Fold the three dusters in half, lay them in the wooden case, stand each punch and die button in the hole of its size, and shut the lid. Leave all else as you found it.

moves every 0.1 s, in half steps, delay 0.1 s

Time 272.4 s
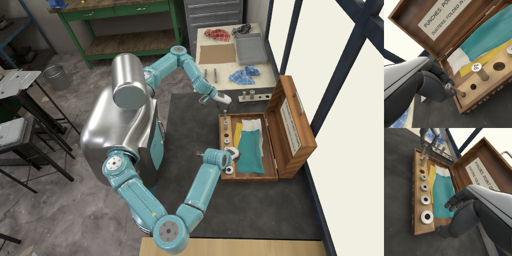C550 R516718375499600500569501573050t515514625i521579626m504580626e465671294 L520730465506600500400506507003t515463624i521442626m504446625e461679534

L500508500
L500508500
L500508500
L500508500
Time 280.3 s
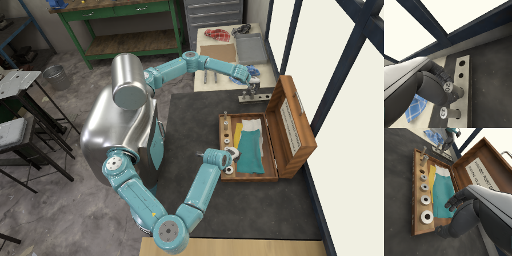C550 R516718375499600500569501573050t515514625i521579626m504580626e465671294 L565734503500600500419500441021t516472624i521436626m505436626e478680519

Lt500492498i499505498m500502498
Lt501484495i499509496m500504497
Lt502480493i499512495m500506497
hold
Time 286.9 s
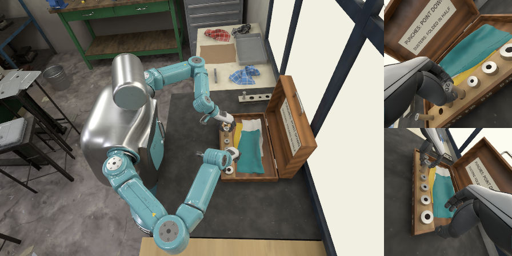C550 R516718375499600500569501573050t515514625i521579626m504580626e465671294 L519732435504600502400504507017t515470624i521438625m504438625e485683509

L500506500
L500504500
hold
hold
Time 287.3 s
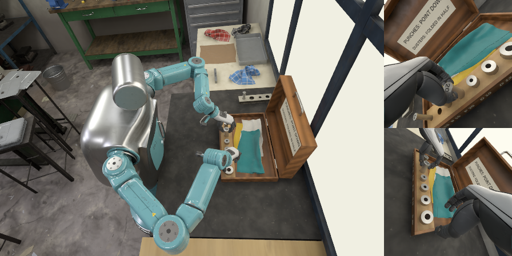C550 R516718375499600500569501573050t515514625i521579626m504580626e465671294 L519733435504600502400504506017t515471624i521438625m505438625e485683509

L500502500t501490497i500506498m500504498
Lt500501500i500501500m500501500
Li500499500m500499500
Lt500501500i500498500m500498500
Lt500501500i500498500m500497500
Lt500502500i500497500m500497500
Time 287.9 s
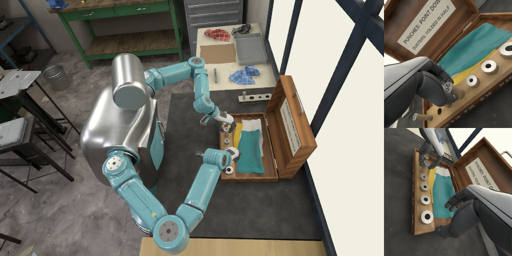C550 R516718375499600500569501573050t515514625i521579626m504580626e465671294 L519733435504600502400504506021t515473624i521437625m504436626e485683509

Lt500508500i500491500m500491500
Lt500508500i500490500m500490500
Lt501506500
Lm500497500
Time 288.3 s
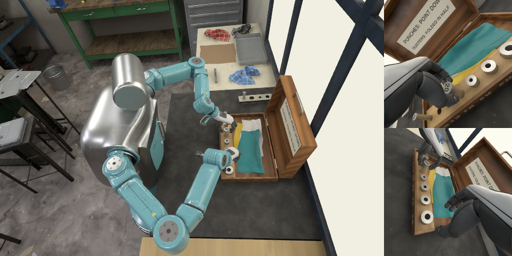C550 R516718375499600500569501573050t515514625i521579626m504580626e465671294 L519733435504600502400504507035t514479624i521429625m504428626e485684509

hold
hold
L500496500
L500494500
L500486500
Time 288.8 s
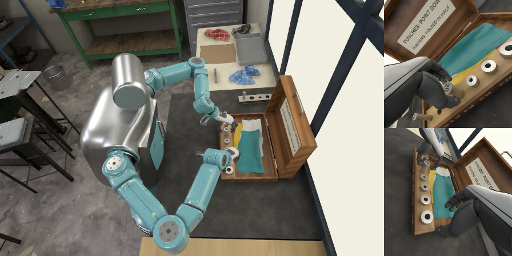C550 R516718375499600500569501573050t515514625i521579626m504580626e465671294 L519733435504600502400504506041t515481624i521425625m504425626e485683509

L500476500
L500464500e503476501
L500456500e504470502
L500460500
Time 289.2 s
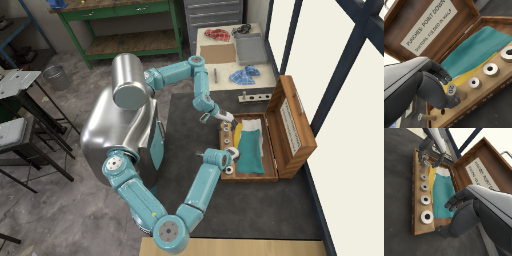C550 R516718375499600500569501573050t515514625i521579626m504580626e465671294 L519728435504600502400504507041t515481624i521425625m504425626e485681509

hold
L500494500
hold
hold
L504498509498496501500t500497500i500503500m500503500
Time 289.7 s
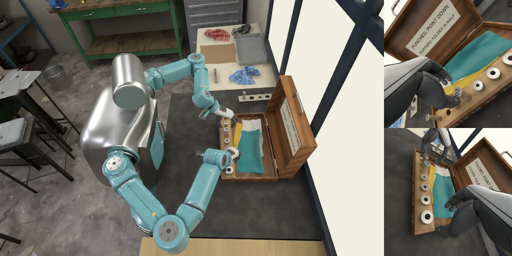C550 R516718375499600500569501573050t515514625i521579626m504580626e465671294 L519723435504600502400504506041t515481624i521425625m504425626e486678509

L511496521498492501500t500495499m500502499
L520492537498490501500t500498500i500502500m500502500
L526490550498486501500t500495499i500503499m500502499
L530488561498482501500t500501501i501500500m500501500
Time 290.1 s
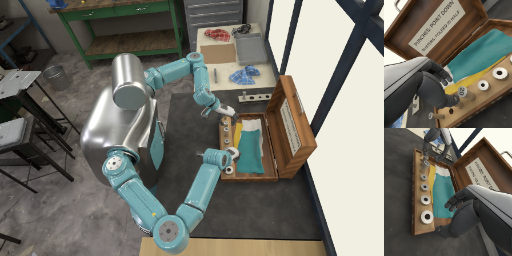C550 R516718375499600500569501573050t515514625i521579626m504580626e465671294 L521722439503600501400503502035t515478624i521428625m504427625e484677512

L535488568499480503500i500499500
L536490570499478503500
L537492571498478501500e475488531
L535496572498478501500e475488528
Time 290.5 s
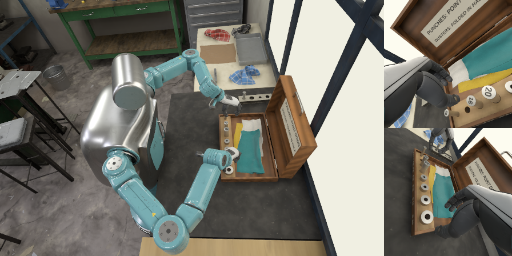C550 R516718375499600500569501573050t515514625i521579626m504580626e465671294 L528720453501600500401501488035t515478625i521428625m504428625e479676519

L535496572499478503500
L534498571500478500500
L534502574500478500500
L534504574500478500500
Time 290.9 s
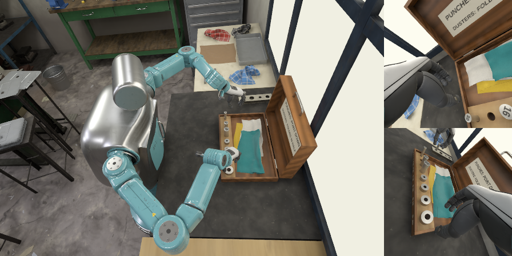C550 R516718375499600500569501573050t515514625i521579626m504580626e465671294 L535719468500600500404500472036t515479625i521428625m504428625e474675524

L534504574500478500500
L534506574502478499500
L535508572502478499500
L534510571500478500500e497498502
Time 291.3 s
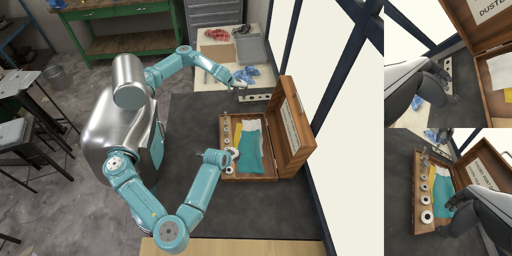C550 R516718375499600500569501573050t515514625i521579626m504580626e465671294 L543720484500600500410500457036t515479625i521428625m504428625e470675527

L532512567500478500500e497496502
L529516560502484499500
L524522549502490499500
L518524536500494500500
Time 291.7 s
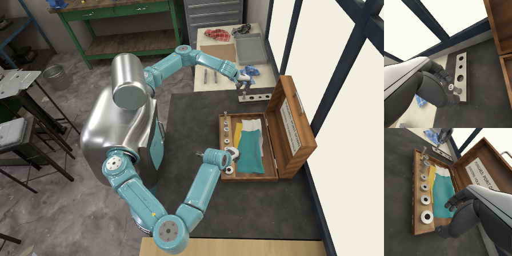C550 R516718375499600500569501573050t515514625i521579626m504580626e465671294 L550722498500600500417500444036t515479625i521428625m504428625e470675528

L514518525500496500500
L508510512
hold
hold
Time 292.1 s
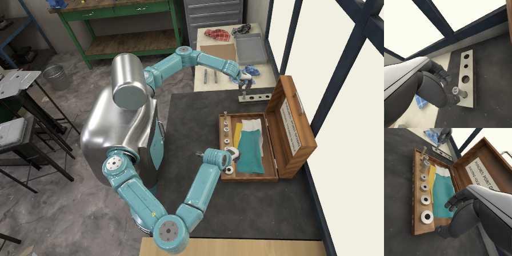C550 R516718375499600500569501573050t515514625i521579626m504580626e465671294 L553726503500600500419499441036t515479625i521428625m504428625e470677528

hold
L499506498502498499500
L499514498
L499522498
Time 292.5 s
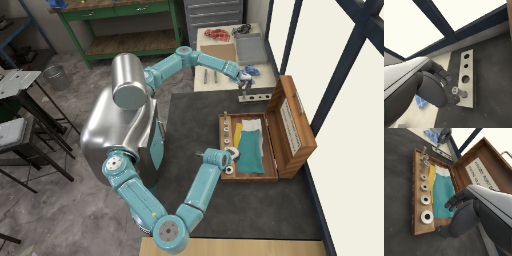C550 R516718375499600500569501573050t515514625i521579626m504580626e465671294 L553727503500600500419500441036t515479625i521428625m504428625e470677528

L499526498
L500524500
L502518499499500498500
L500514500
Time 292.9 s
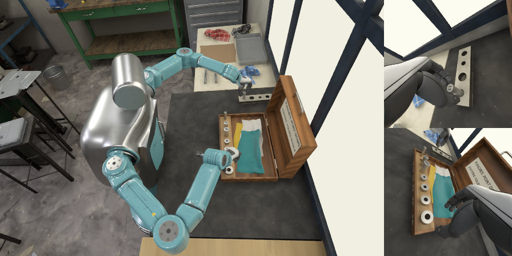C550 R516718375499600500569501573050t515514625i521579626m504580626e465671294 L552732503500600500420500441036t515479625i521428625m504428625e470679527

L500510500
hold
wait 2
Lt500494500i500504500m500505500
hold
